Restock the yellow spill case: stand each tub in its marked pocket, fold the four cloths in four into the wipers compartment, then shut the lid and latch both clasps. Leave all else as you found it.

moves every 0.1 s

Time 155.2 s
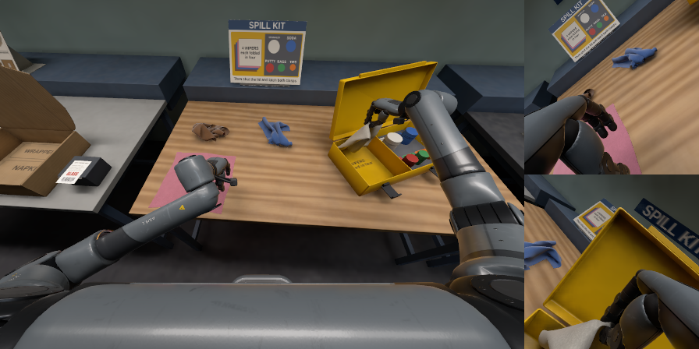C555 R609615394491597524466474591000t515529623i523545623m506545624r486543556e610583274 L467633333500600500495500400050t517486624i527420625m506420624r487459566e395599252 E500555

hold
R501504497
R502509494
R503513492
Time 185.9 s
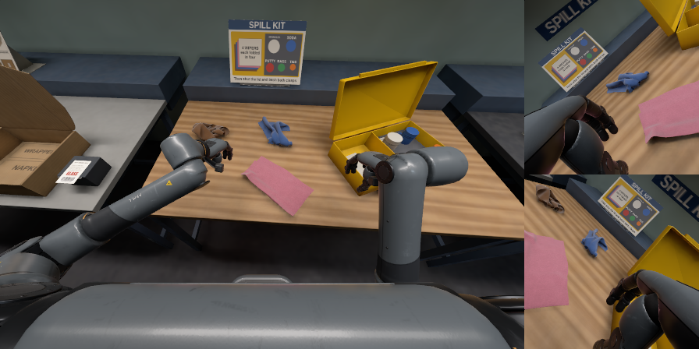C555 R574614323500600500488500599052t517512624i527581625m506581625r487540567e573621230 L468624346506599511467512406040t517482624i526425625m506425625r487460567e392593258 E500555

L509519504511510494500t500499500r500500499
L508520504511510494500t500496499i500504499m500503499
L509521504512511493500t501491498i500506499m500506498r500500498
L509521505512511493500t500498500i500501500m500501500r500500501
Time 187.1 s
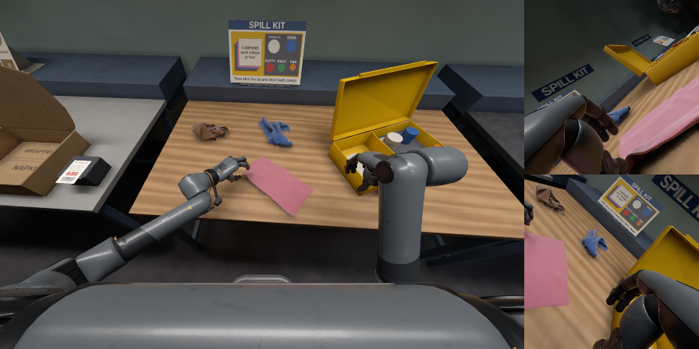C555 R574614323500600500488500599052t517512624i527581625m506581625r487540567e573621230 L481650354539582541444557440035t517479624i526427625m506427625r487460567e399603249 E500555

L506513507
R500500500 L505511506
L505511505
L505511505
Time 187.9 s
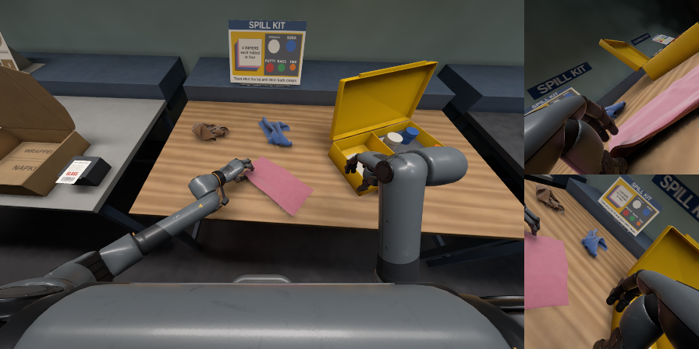C555 R574614323500600500488500599052t517512624i527581625m506581625r487540567e573621231 L485658358539582542444557440034t517478624i526427625m506427625r487460567e405608254 E500555

L500501500t500501500
Lt499502500
Lt499498500i500504500m500503500
Lt500496500i499507500m500505500
Lm500505500
Lt500496500i499507499m500505500
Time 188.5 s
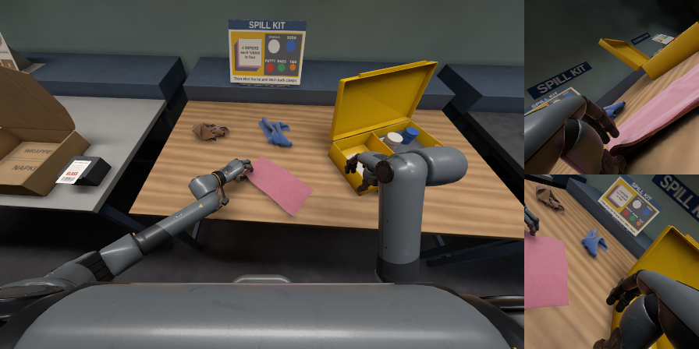C555 R574614323500600500488500599052t517512624i527581625m506581625r487540567e573621230 L485658358539582541444557440025t517474623i525433625m506432625r487460567e406608254 E500555

Lt500497500i499507499m500505500
Lt500497500m500505500
Lt500497500i500504500m500505500
Lt500496500i500504500m500505500
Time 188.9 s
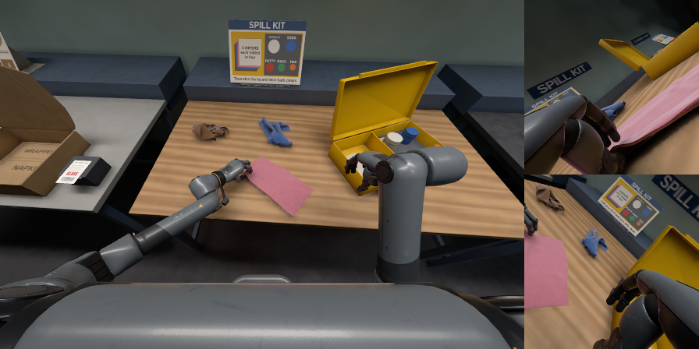C555 R574614323500600500488500599052t517512624i527581625m506581625r487540567e573621231 L485658358539582541444557440015t517471623i525440624m506438625r487460567e406608254 E500555

Lt500496500i500504500m500505500
Lt500496500i500504500m500505500
Lt500496500i500504500m500505500
Lt500496500i500504500m500505500
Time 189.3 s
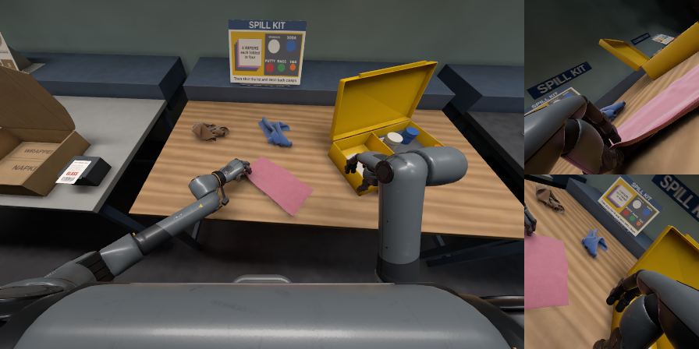C555 R574614323500600500488500599052t517512624i527581625m506581625r487540567e573621231 L485658358539582541444557440005t517466623i524445625m506444625r487460567e406608254 E500555

Lt500496500i500505500m500506500
Lt500495500i500505500m500506500
Lt500495500i500506499m500506500
Lt500493499m500504499
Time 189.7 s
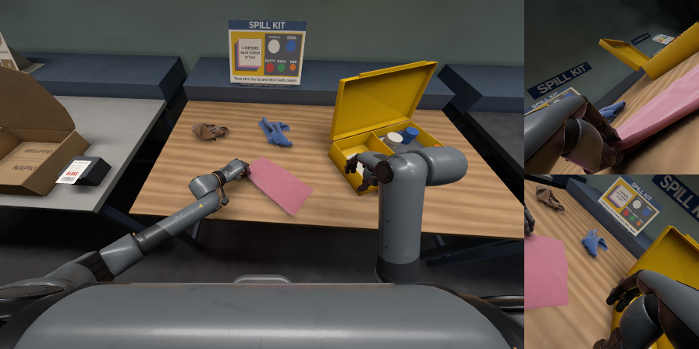C555 R574614323500600500488500599052t517512624i527581625m506581625r487540567e573621231 L485658358539582542444557440000t517465625i524448625m506450626r487460567e406608254 E500555

Lm500504498r500500499
Lt501487496i499507497m500506496r500500497
hold
Lm500506497r500500497
Lr500500497
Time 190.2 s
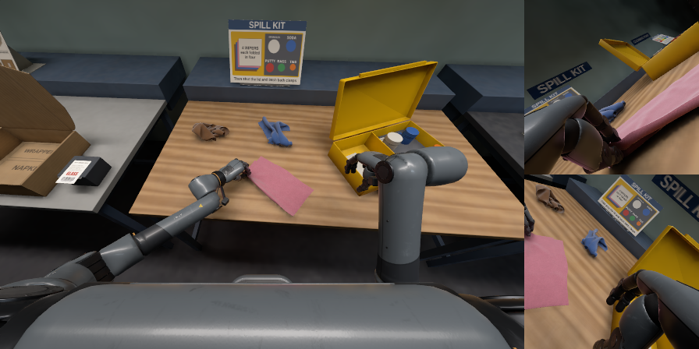C555 R574614323500600500488500599052t517512624i527581625m506581625r487540567e573621231 L485658358539582542444557440000t516464624i524448625m506450625r487460564e406608254 E500555

Lr500500497
Lr500500497
Lr500500497
hold
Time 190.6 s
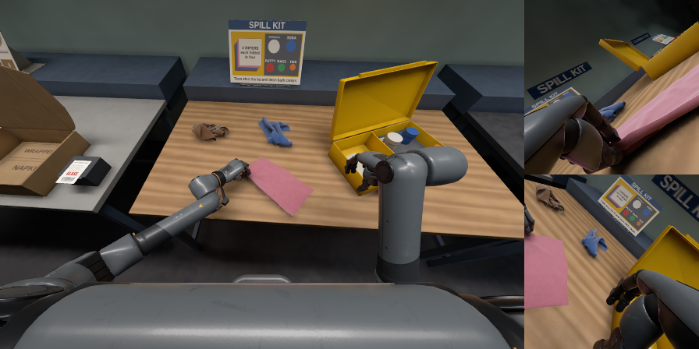C555 R574614323500600500488500599052t517512624i527581625m506581625r487540567e573621231 L485658358539582542444557440000t516464624i524448625m506450626r487460559e406608254 E500555

Lr500499498
L499496500r500499498
L499492500
L499489499r500499499
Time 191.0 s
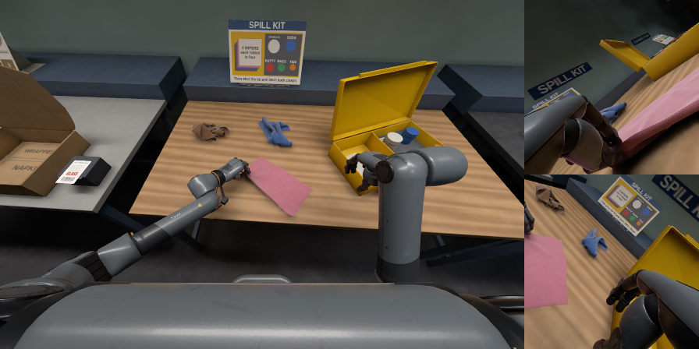C555 R574614323500600500488500599052t517512624i527581625m506581625r487540567e573621230 L485656358539582541444557440000t516464624i524449625m506450626r487459557e405607254 E500555

L500487499
L500487499r500499499
L499487499
L499488499
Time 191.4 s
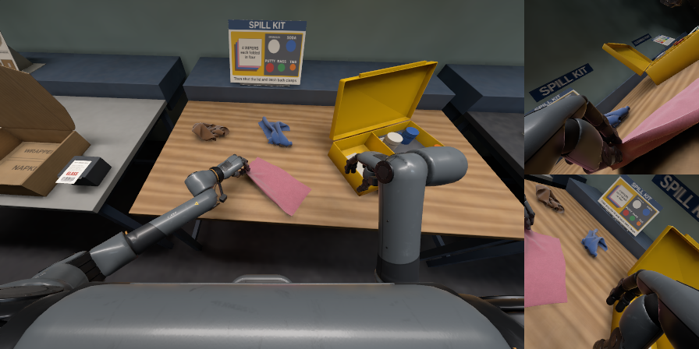C555 R574614323500600500488500599052t517512624i527581625m506581625r487540567e573621230 L484650358539582542444557440000t516464624i524449625m506450626r486457556e402605253 E500555

L498490498
L497496497
L495504495
L496509495
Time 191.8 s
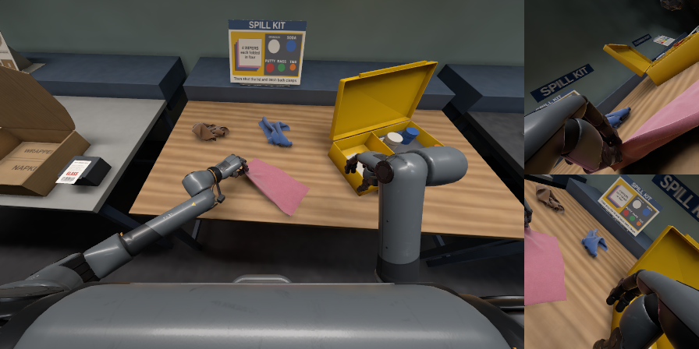C555 R574614323500600500488500599052t517512624i527581625m506581625r487540567e573621230 L483650356539582541444557440000t516464624i524449625m506450626r486457556e401604252 E500555

L496510496
L497511496
L496512495
L496511495
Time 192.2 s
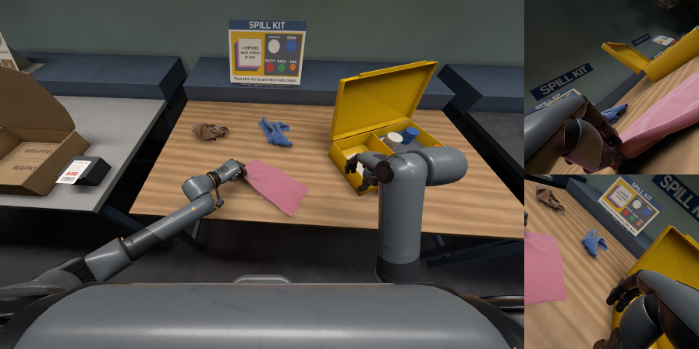C555 R574614323500600500488500599052t517512624i527581625m506581625r487540567e573621230 L481655354539582541444557440000t516464624i524449625m506450626r486457556e401605250 E500555

L495509495
L495507495
L495506495
L496503497
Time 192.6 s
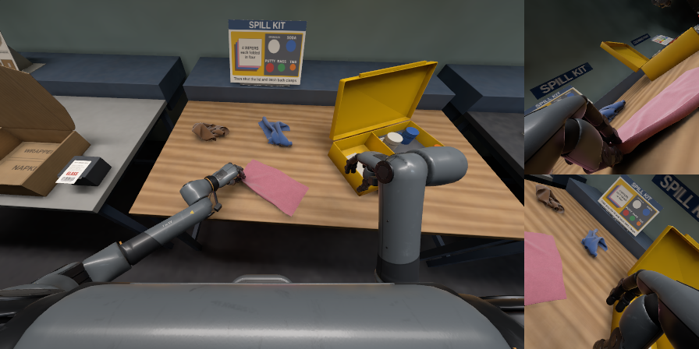C555 R574614323500600500488500599052t517512624i527581625m506581625r487540567e573621230 L479658352539582541444557440000t516464624i524449625m506450626r486457556e401606248 E500555

hold
hold
L501500500
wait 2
Lt502493497i500502499m500501498r500500502
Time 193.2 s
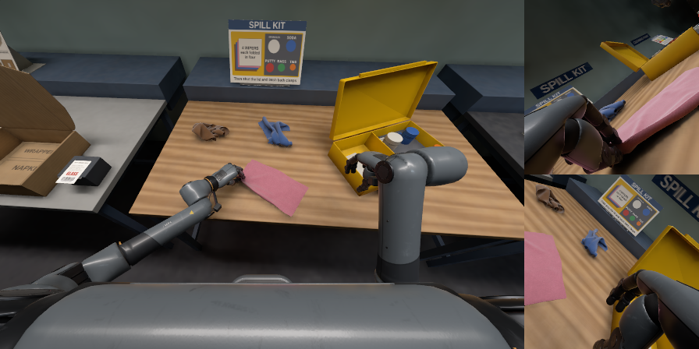C555 R574614323500600500488500599052t517512624i527581625m506581625r487540567e573621231 L479658352539582541444557440000t516464624i524449625m506450626r486457556e401606248 E500555

L499500499t501504499i501491501m500489500r500501505
Lt501513500i502483501m500479500r500504507
L499500499t500516500i502481500m500479500r500502507
Lt500511500i501487499r500500506
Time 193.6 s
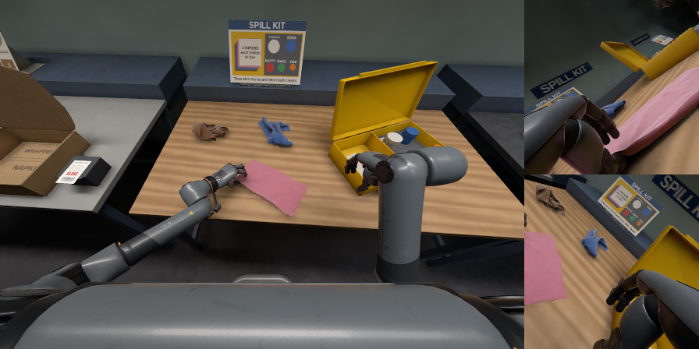C555 R574614323500600500488500599052t517512624i527581625m506581625r487540567e573621231 L479658352539582541444557440030t516477624i525431625m506430625r487460564e400605247 E500555

L499499499
L499498499
L498497498
L497494497
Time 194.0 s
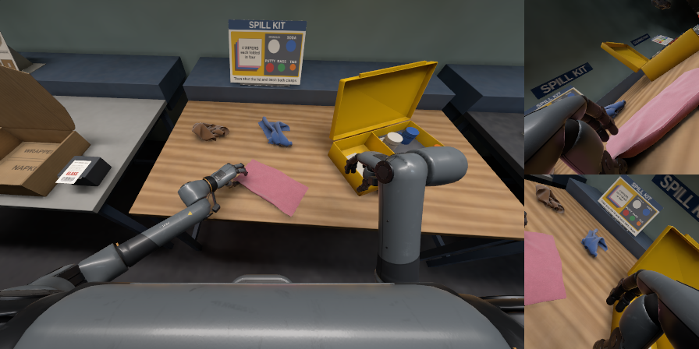C555 R574614323500600500488500599052t517512624i527581625m506581625r487540567e573621230 L478657351539582541444557440035t516479624i526428625m506427625r487459567e400605247 E500555

L496490495
L494487494
L494486494
L494486494
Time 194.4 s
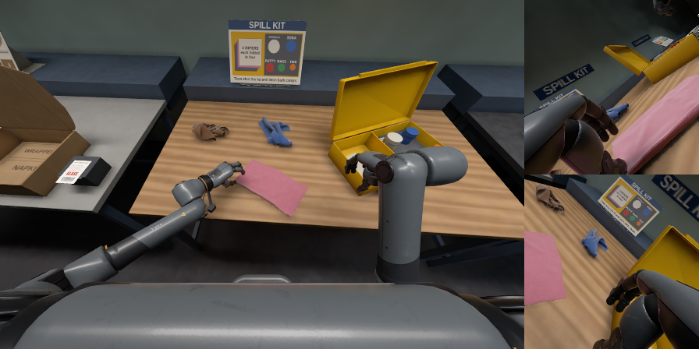C555 R574614323500600500488500599052t517512624i527581625m506581625r487540567e573621231 L476652349539582542444557440036t516479624i526428625m506427625r487459567e396602244 E500555

L495486494499499501500
L495486496498498501500
L495486497498497501500
L495487498497496502500
